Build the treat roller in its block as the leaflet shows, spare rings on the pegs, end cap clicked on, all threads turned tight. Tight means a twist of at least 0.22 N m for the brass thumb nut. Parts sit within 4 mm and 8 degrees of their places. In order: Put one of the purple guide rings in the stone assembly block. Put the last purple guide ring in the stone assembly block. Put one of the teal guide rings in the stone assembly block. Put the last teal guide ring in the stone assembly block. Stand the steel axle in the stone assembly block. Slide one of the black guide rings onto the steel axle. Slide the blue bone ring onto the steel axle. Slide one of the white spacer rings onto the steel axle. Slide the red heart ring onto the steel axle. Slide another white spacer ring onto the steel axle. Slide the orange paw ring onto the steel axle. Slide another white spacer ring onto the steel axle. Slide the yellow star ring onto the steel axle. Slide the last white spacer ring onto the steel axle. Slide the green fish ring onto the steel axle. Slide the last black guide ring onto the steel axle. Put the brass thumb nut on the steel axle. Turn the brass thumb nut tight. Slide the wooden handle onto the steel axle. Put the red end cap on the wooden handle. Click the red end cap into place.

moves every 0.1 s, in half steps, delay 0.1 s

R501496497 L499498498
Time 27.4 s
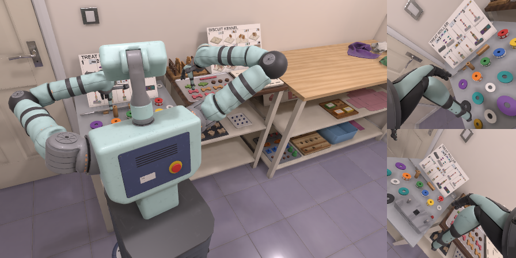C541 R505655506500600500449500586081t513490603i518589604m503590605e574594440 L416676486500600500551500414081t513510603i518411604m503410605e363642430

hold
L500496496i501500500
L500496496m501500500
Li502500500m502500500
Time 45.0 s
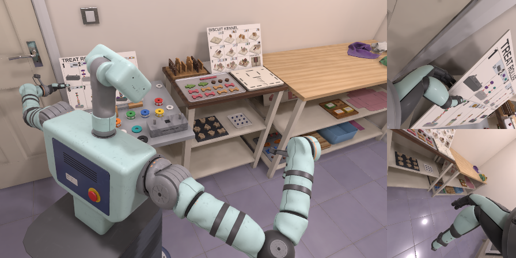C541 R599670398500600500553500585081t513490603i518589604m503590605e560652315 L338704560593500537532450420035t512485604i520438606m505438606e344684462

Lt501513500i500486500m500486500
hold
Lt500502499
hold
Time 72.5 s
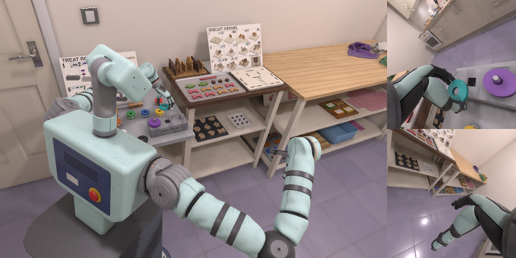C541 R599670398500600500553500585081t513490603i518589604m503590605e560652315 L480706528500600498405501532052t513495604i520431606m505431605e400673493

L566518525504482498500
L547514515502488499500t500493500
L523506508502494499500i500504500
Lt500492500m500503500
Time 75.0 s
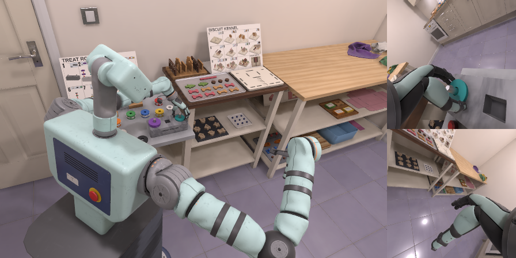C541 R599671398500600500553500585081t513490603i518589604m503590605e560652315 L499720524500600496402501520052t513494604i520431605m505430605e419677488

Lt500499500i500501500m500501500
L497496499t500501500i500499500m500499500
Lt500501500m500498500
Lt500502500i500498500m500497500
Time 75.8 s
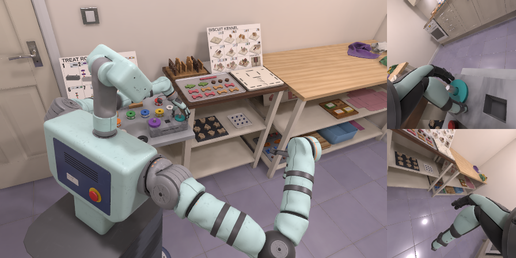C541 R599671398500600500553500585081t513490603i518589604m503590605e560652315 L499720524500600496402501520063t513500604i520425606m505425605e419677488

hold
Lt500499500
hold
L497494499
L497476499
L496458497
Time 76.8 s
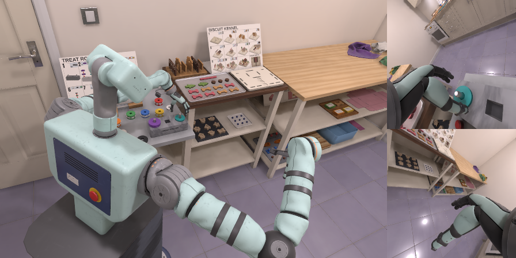C541 R599671398500600500553500585081t513490603i518589604m503590605e560652315 L496709521500600497402501520066t513500604i520422605m505422605e414674490

L427482437500504500500
L420484437500504500500
L410492444500504500500
L403500455498504501500
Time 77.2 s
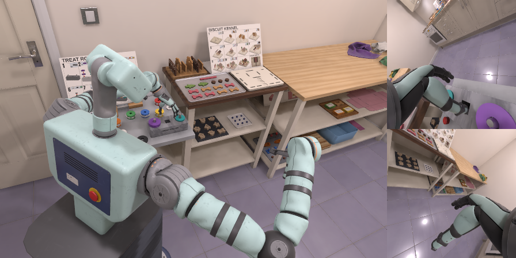C541 R599670398500600500553500585081t513490603i518589604m503590605e560652315 L480705508501600499403501523066t513500604i520422605m505422605e395678491

L399508469498506501500
L397514479e407506471
L396516484500504500500e407504464
L394518485500504500500e407496460
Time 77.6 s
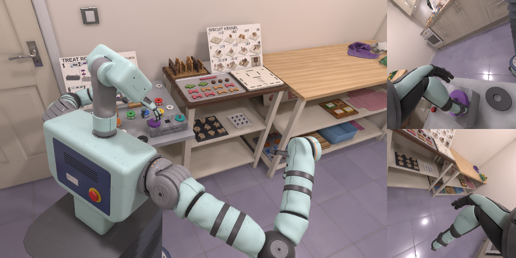C541 R599671398500600500553500585081t513490603i518589604m503590605e560652315 L459708501501600499403501526066t513500604i520422605m505422605e373679486

L394518485498504501500e410490456
L395518487498504501500
L395518487500504500500
L395518487500504500500
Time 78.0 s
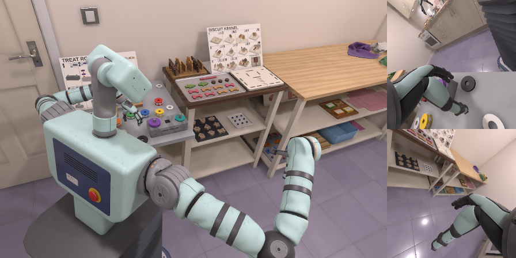C541 R599670398500600500553500585081t513490603i518589604m503590605e560653315 L436712497501600499404501529066t513500604i520422605m505422605e352677475

L397518486501506502500
L397520486e439484435
L405530488500504500500
L417542491
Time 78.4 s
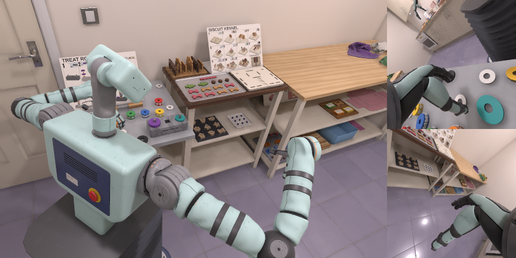C541 R599670398500600500553500585081t513490603i518589604m503590605e560652315 L414717494501600500405501532066t513500604i520422605m505422605e337672461

L447548495501502502500
L476544497
L493526499
hold
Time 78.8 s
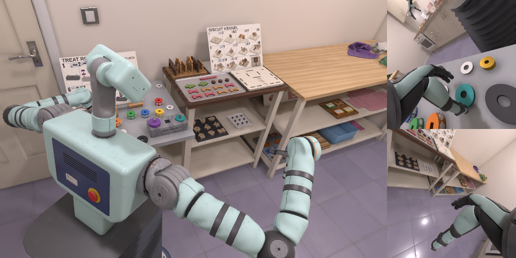C541 R599670398500600500553500585081t513490603i518589604m503590605e560652315 L405726493501600500406501533066t513500604i520422605m505422605e332675452

hold
hold
L497516499
L496532500
L498534501
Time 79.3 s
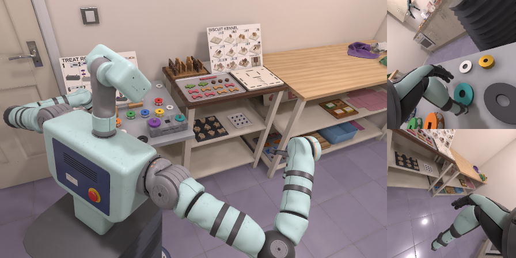C541 R599670398500600500553500585081t513490603i518589604m503590605e560652315 L405728493501600500406500533066t513500604i520422605m505422605e333677452

L500528500
L499514498
L499502498
L497500499500500500500
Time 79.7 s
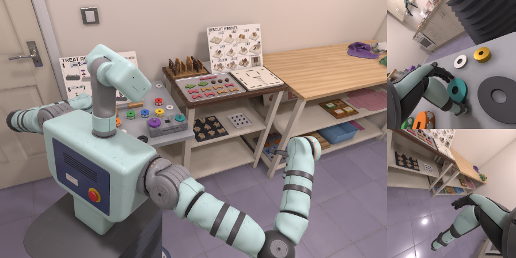C541 R599670398500600500553500585081t513490603i518589604m503590605e560652315 L405734493501600500406501533066t513500604i520422605m505422605e334681451

hold
Lt500497500i500503500m500503500
Lt500495500i500505500m500505500
hold
Lt500494500i500505500m500505500
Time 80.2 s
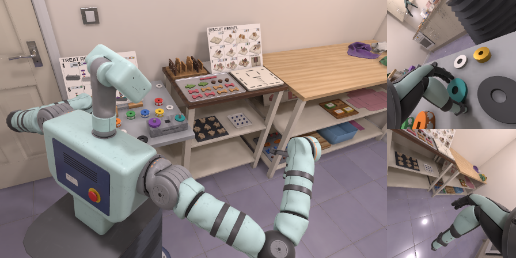C541 R599670398500600500553500585081t513490603i518589604m503590605e560652315 L405734493501600500406501533062t513498604i520425605m505424605e334681451

Lt500494500i500504500m500505500
Li500502500m500502500
Lt500491500i500504500m500504500
Lt500490500i499505500m500504500
hold
Lt501491500i499505500m500504500
L499498498t501491500
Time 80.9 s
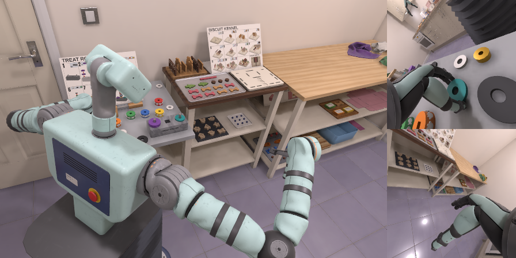C541 R599670398500600500553500585081t513490603i518589604m503590605e560652315 L405734493501600500406500533052t512493604i520429605m505429605e334680451

L499490498
L499476498i500504500
L499458498
L504448503t500492500
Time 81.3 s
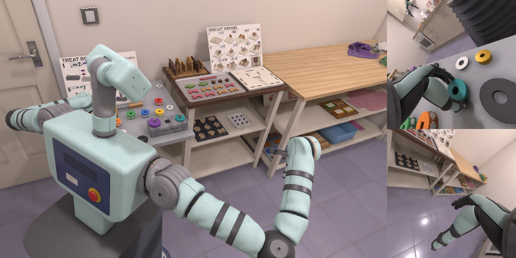C541 R599670398500600500553500585081t513490603i518589604m503590605e560652315 L405731493501600500406501533051t513493605i520429605m505429605e334679451

L522450515499494498500t500493500
L541456532500490500500
L560464547500486500500e536502553
L572468556499482498500t500491500e552512561
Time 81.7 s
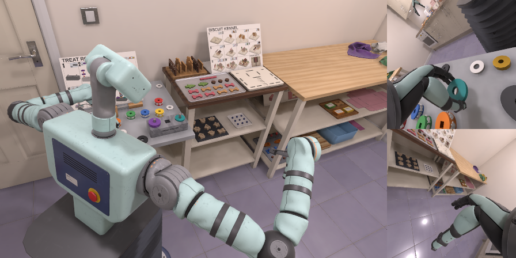C541 R599670398500600500553500585081t513490603i518589604m503590605e560652315 L411721498500600500404500528051t513493605i520430605m505429605e335674457

L577470558500482500500e559512561
L579470557502482499500
L579470557502480499500m500504499
L580472554502480499500
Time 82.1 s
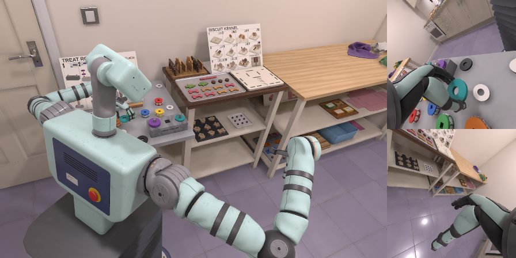C541 R599670398500600500553500585081t513490603i518589604m503590605e560652315 L428715512500600500401500514051t513493605i520429605m505429605e347676471

L584476550502480499500
L590480544502480499500
L595482539502480499500
L596486534502480499500
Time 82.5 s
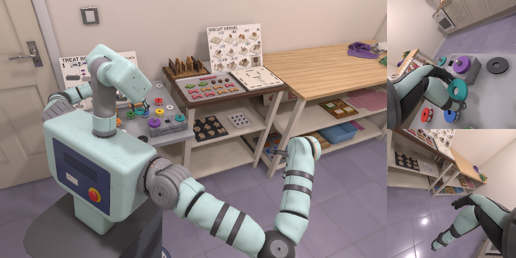C541 R599670398500600500553500585081t513490603i518589604m503590605e560652315 L447711523500600499400500500051t513493605i520429605m505429605e363676482

L599492526502480499500
L599496519501482497500
L600498516501482497500
L600498516504480498500
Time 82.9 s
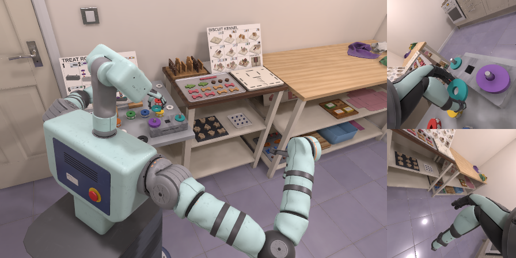C541 R599671398500600500553500585081t513490603i518589604m503590605e560652315 L469710529501600499401500485051t513493605i520429605m505429605e382677489

L599498514504480498500
L593500511502484499500
L575500507502486499500
L553498505502490499500
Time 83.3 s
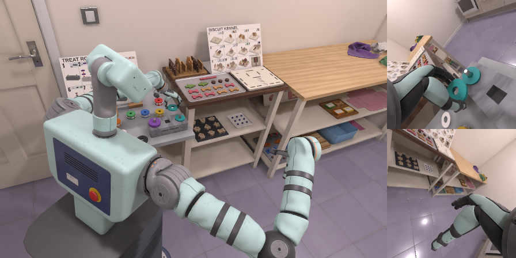C541 R599671398500600500553500585081t513490603i518589604m503590605e560652315 L490710533501600500404500472051t513493605i520429605m505429605e402676491

L526498502
L504498500502498499500
hold
hold
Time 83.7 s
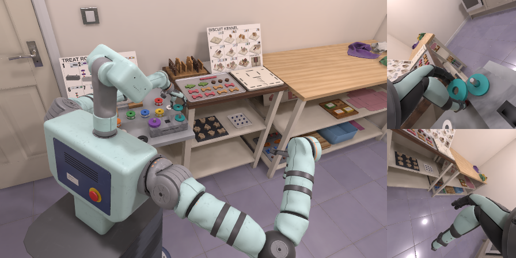C541 R599671398500600500553500585081t513490603i518589604m503590605e560652315 L495710534501600500405501469051t513493605i520429605m505429605e409675491

L503498485
L509498470498500501500
L510498460
L510498460498500501500
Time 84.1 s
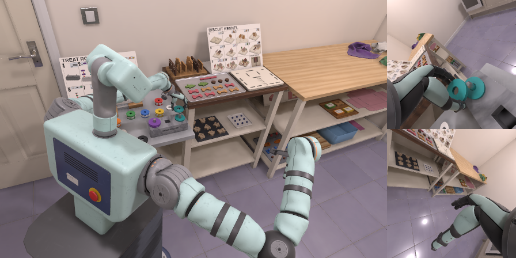C541 R599671398500600500553500585081t513490603i518589604m503590605e560652315 L496710530500600500405500469051t513493605i520429605m505429605e409676491

L507498471
L503498480498500501500
L499506489
L498514496
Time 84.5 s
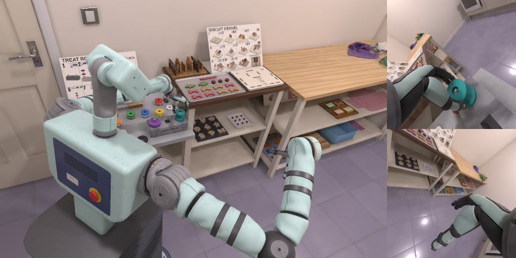C541 R599671398500600500553500585081t513490603i518589604m503590605e560652315 L498711524499600499405499469051t513493605i520429605m505429605e409677490

L497520499
L496522500
L497522499
L497520499
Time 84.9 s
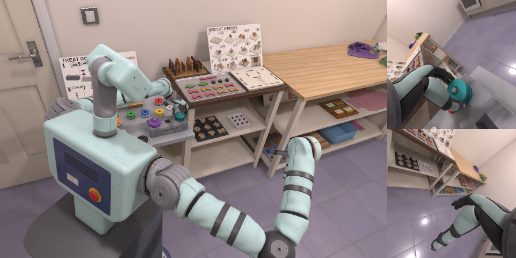C541 R599671398500600500553500585081t513490603i518589604m503590605e560652315 L498716524499600499405499469051t513493605i520429605m505429605e409679489

L497512499
hold
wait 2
Lt500496500i500502500m500502500
Lt499500500i500501500m500501500
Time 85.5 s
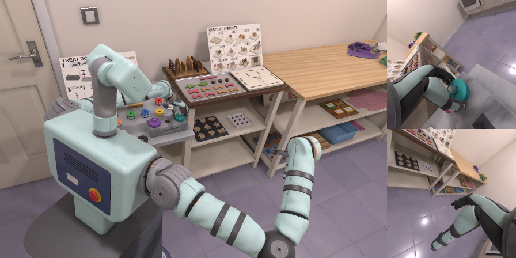C541 R599671398500600500553500585081t513490603i518589604m503590605e560652315 L498718524499600499405499469051t513493605i520429605m505429605e409680488

Lt500501500i500499500m500499500
Lt500501500i500498500m500498500
Lt500502500i500497500m500497500
Lt500503500i500497500m500497500
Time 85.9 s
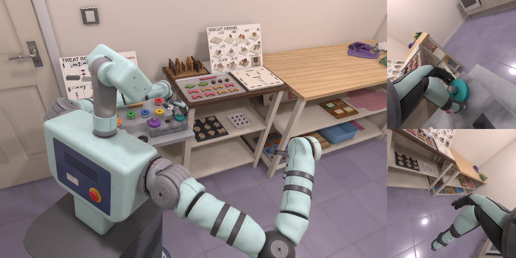C541 R599671398500600500553500585081t513490603i518589604m503590605e560652315 L498718524499600499405499469054t512495605i520428605m505428605e409680488

Lt500505500i500494500m500494500
hold
hold
hold
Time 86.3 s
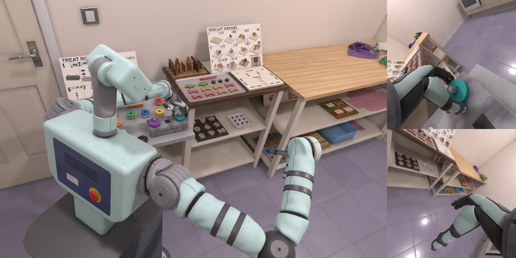C541 R599671398500600500553500585081t513490603i518589604m503590605e560652315 L498718524499600499405499469063t512499605i520423606m505423605e409680488

hold
L497496499
L497484499
L497464499
L497450499
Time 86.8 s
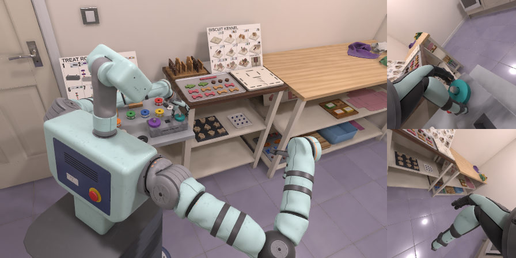C541 R599671398500600500553500585081t513490603i518589604m503590605e560652315 L498716524499600499405499468066t512500605i520422606m505422605e409680489

L499446498
L497458499
L497478499
hold
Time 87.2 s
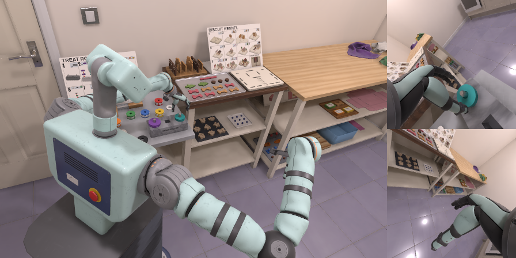C541 R599671398500600500553500585081t513490603i518589604m503590605e560652315 L498707524499600499405499468066t512500605i520422606m505422605e409676491

hold
hold
L482496505499492498500t500496500i500505500m500506500
L466496512500482496500t500490500i500510500m500511500e472512499
L450494521500474496500t500490500i500511500m500512500e459514500
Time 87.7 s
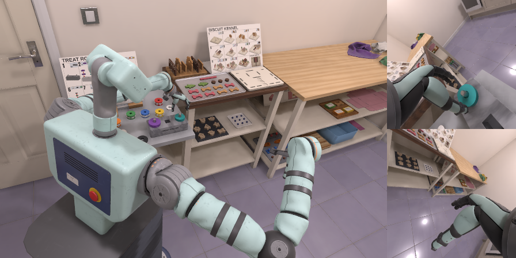C541 R599671398500600500553500585081t513490603i518589604m503590605e560652315 L497707524500600498406499466065t512499605i520422606m505422605e408675491

L440494524500468496500t500490500i500511500m500512500
L434494525500464496500t500491500i500510500m500510500
L432492526500462496500t500491500i500505500m500505500
L432494526500462496500t500501500i500501500m500501500
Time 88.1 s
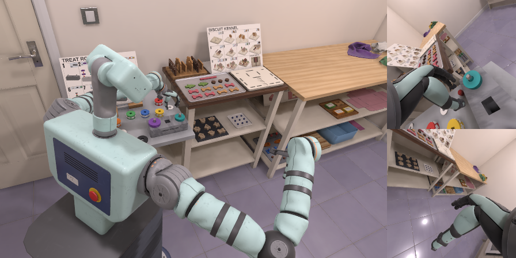C541 R599671398500600500553500585081t513490603i518589604m503590605e560652315 L485706529504600499416503445039t512488605i520436606m505437605e396678491

L433494528500464496500t501492498i499506499m500505499
L433496528501464497500t500498500i500502500m500502500
L433498528503462496500t501491498i499505499m500503499
L434500525502462495500t501482496i499509498m500508498
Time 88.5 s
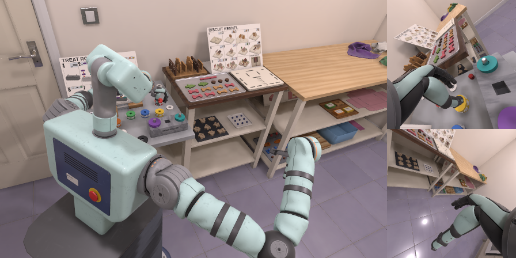C541 R599671398500600500553500585081t513490603i518589604m503590605e560652315 L470705535507600501435505424028t513481604i520441605m505441605e385678490

L434502525500464496500t500501500i500499500m500499500
L435504527500464496500t500505501
L435506527500464496500
L435508527501462497500
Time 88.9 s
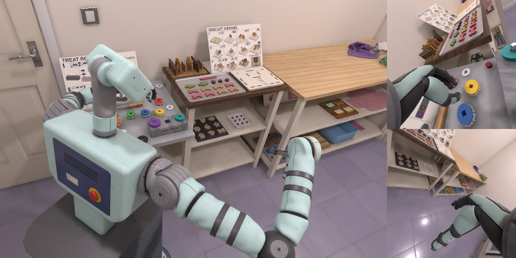C541 R599670398500600500553500585081t513490603i518589604m503590605e560652315 L456706541511599504460508409021t513476604i520443605m505443604e375678487

L437508526501462497500
L434512525502464495500
L436514524502464495500
L436514524501462497500
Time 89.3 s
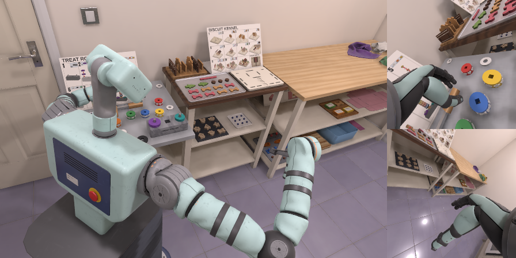C541 R599671398500600500553500585081t513490603i518589604m503590605e560652315 L442709547513599508487509401028t513481604i520440605m505441605e368679484

L437516526501462497500
L437518526500462496500
L437520526500464496500
L438528525503464496500
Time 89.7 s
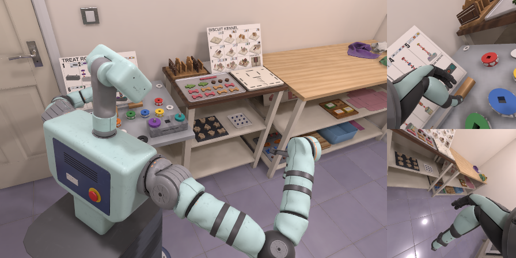C541 R599670398500600500553500585081t513490603i518589604m503590605e560652315 L428713553513598511516509402028t513481604i520440605m505441605e365681481

L443540520503466496500
L464546513501478497500
L482544505500490500500
L494526501
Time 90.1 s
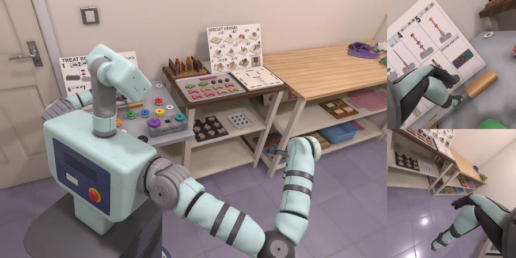C541 R599670398500600500553500585081t513490603i518589604m503590605e560652315 L417722557513598515539509408028t513481604i520440605m505441605e364684479

hold
hold
hold
hold
L499514498
